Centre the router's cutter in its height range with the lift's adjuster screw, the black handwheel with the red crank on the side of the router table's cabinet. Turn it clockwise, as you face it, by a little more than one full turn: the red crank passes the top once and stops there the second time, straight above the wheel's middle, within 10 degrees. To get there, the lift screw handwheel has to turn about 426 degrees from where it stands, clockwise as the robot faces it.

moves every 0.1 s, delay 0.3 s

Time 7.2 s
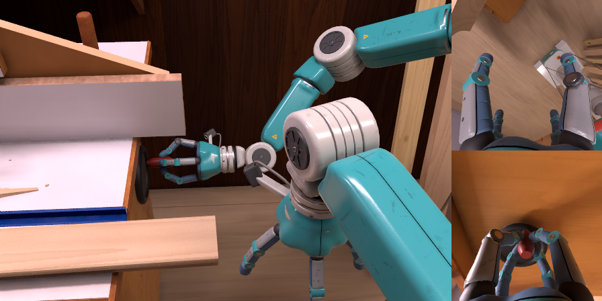C543 R466679427400501495505565424016t500485620i514500620m500514621r485500621e564633466 L526627329500600501495499600126t500573623i573500623m500427623r427500623e560585266

R500503473441500497500e505517480
R501498471441500497500e504514481
R501492471441500497500
R501487473442500497500
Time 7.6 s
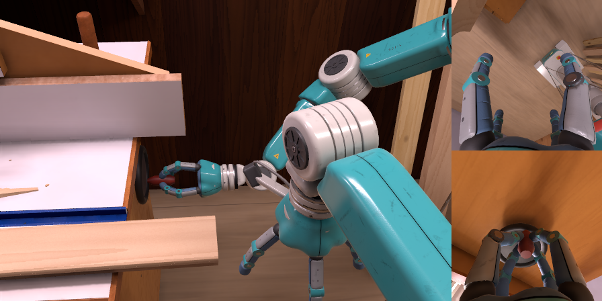C543 R467686420400501495505486401016t500485620i514500620m500514620r485500621e568644459 L525628330500600501495499600126t500573623i573500623m500427623r427500623e560585266

R501481475442500498500m499465467r538499464
R500475478442501498500e504506492
R500473483443501498500e504505496
R500470488443500498500i464499468m499465468r538499464e505506499
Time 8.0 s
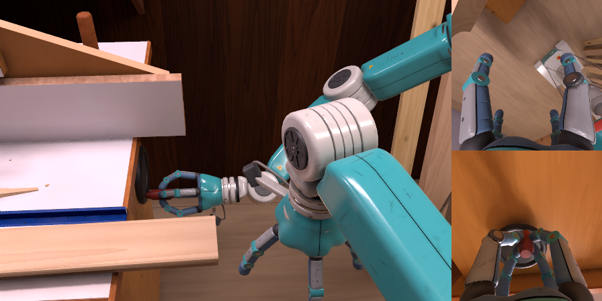C543 R467685409400502495501417445016t500484621i514500621m500513620r485500621e570649453 L525628329500600501495499600126t500573623i573500623m500427623r427500623e560585266

R500469493443500498500e507507500
R500469497444500498500e508507501
R500470502444500498500e509508501
R499471506444500498500t500529478i465499469m499465469r539499464e510509500
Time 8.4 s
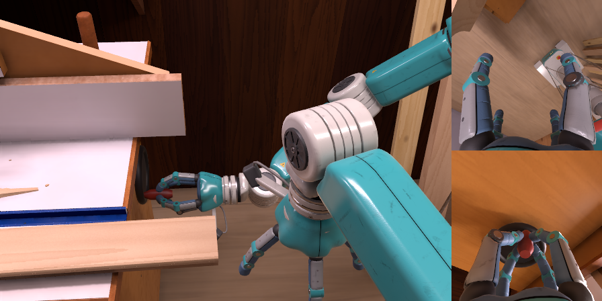C543 R467676404400502495497404527016t500484621i514500620m500513620r485500621e573653451 L525628329500600501495499600126t500573623i573500623m500427623r427500623e560585266

R499472509444500498500e517517490
R498474513444500498500e526526472
R498477516445500499500i466499469m499465468r539499463e528526459
R498482516453501500500i466499470m499465468r539499463e520517460
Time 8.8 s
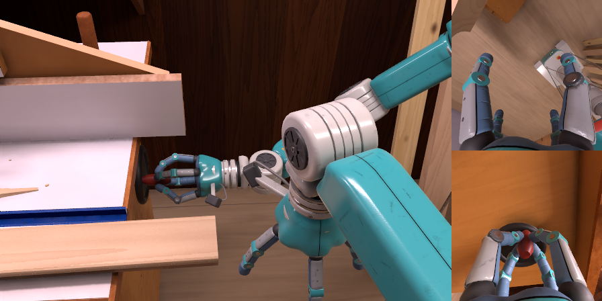C543 R467667406400502495494456589016t500484620i513500620m500513620r484500621e578657452 L525628329500600501495499600126t500573623i573500623m500427623r427500623e560585266

R499485513463501501500i466499470m499465468r539499463e511508470
R499487509474500501500i466499470m499465468r539499463e505503480
R499490505484500502500t500522485i472499479m499471478r533499474e502501487
R500490502493500502500t500508496i489499495m499488495r513499494e500500492
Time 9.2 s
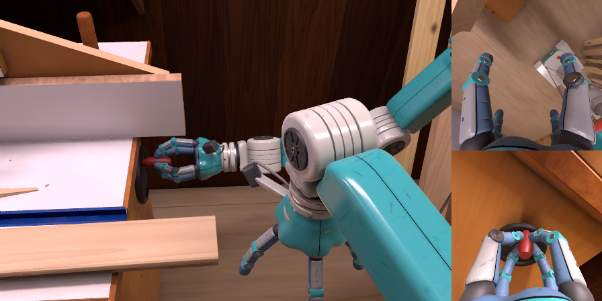C543 R467663413400503495496528596016t500485620i513500620m500514620r484500621e589667439 L525628329500600501495499600126t500573623i573500623m500427623r427500623e560585266

Rt500499500i501500500m500500501r500500501e500499495
Rt500498500i502500500m500501500r499500500
Rt500497500i504500500m500502499r500500499
Rt500496500i505500500m500503499r501500498
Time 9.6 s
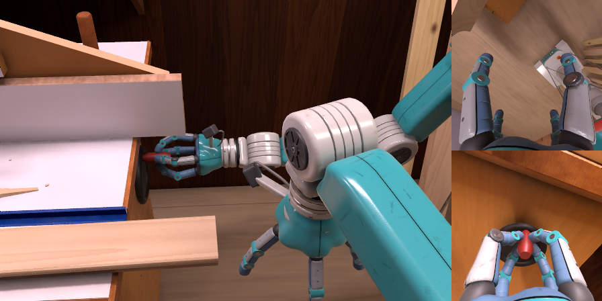C543 R467663416400503495497546589017t500484621i513500620m500515621r482500622e591668433 L525628329500600501495499600126t500573623i573500623m500427623r427500623e560585266

Rt500493502i510500502m500510501r498500499
Rt500493502i510500503m500512502r497500500
Rt500496502i507500503m500506502r499500500
R503499500t500490501i512500501m500510501r491500500
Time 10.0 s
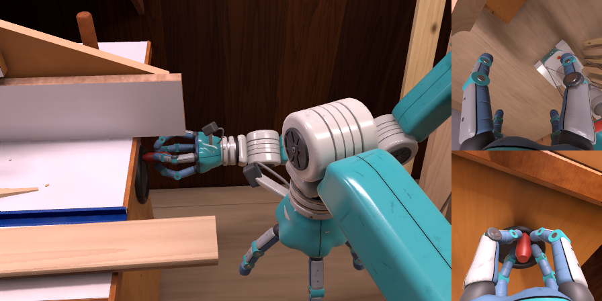C543 R467661416400502495496546588024t500480621i517500620m500518621r475500623e591667432 L525628329500600501495499600126t500573623i573500623m500427623r427500623e560585266

R504500500t500483501i518500501m500516501r483500500
R511500501t500476500i525500500m500524500r477500500e510505498
R520499501t500473500i528500500m500528500r474500500e518509499
R531499502499500500500t500473500i529500500m500529500r473500500
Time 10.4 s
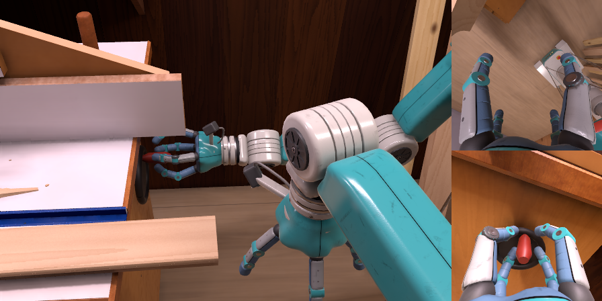C543 R467661415400501495496546588045t500471623i528500623m500529623r469500623e591668432 L525628329500600501495499600126t500573623i573500623m500427623r427500623e560585266

R541498502t500476499i525500499m500525499r476500499
R549498502t500485499r484500499
R551498503i508500499
R543499502e540508506
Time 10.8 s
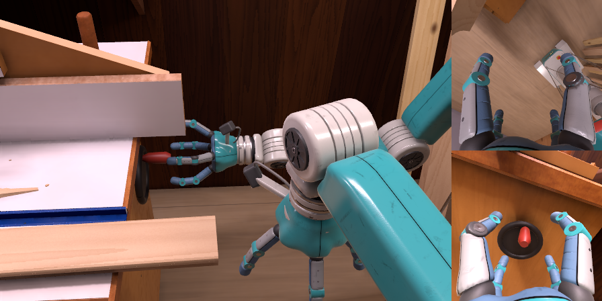C543 R477661416400501495496547588110t500438624i561500624m500561624r439500624e598671433 L525628329500600501495499600126t500573623i573500623m500427623r427500623e560585266

R531499501
R518498501
hold
hold
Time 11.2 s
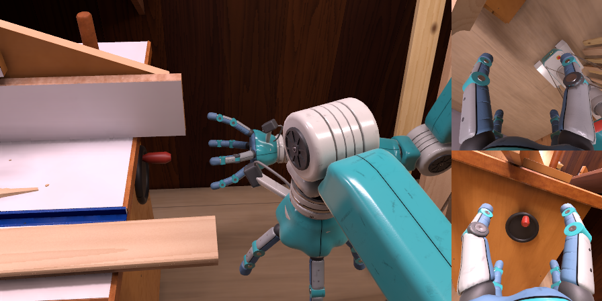C543 R496661417400501495496547588126t500427623i573500623m500572623r427500623e617676435 L526627329500600501495499600126t500573623i573500623m500427623r427500623e560585266

hold
R501499501
hold
hold
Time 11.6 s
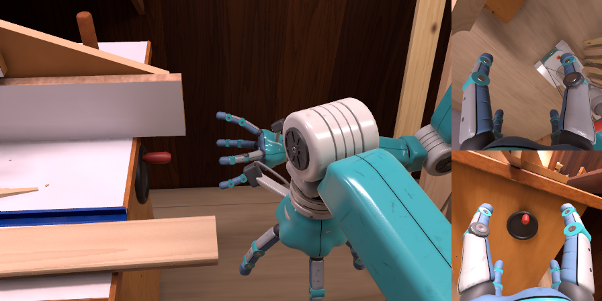C543 R499661417400501495496547588126t500427623i573500623m500572623r427500623e621677436 L525628329500600501495499600126t500573623i573500623m500427623r427500623e560585266

hold
hold
hold
hold
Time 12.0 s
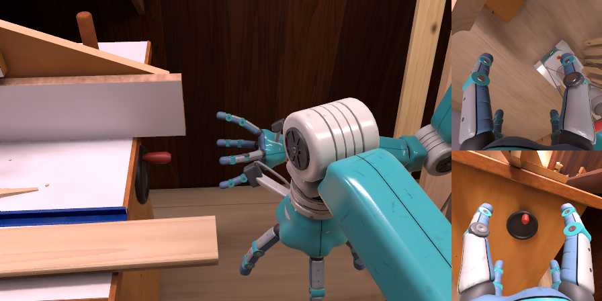C543 R499661417400501495496547588126t500427623i573500623m500572623r427500623e621677436 L526628329500600501495499600126t500573623i573500623m500427623r427500623e560585266

hold
hold
hold
hold
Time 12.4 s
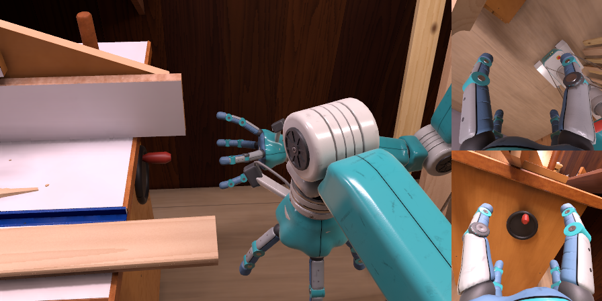C543 R499661417400501495496547588126t500427623i573500623m500572623r427500623e621677436 L525628329500600501495499600126t500573623i573500623m500427623r427500623e560585266

hold
hold
hold
hold
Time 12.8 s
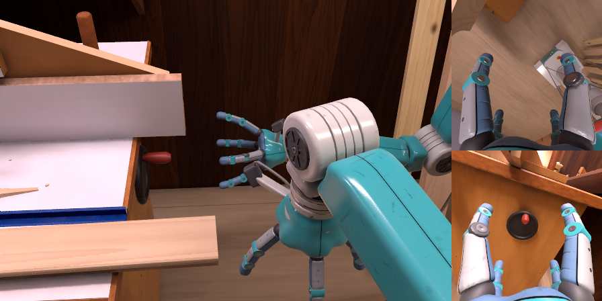C543 R499661417400501495496547588126t500427623i573500623m500572623r427500623e621677436 L525628329500600501495499600126t500573623i573500623m500427623r427500623e560585266

done
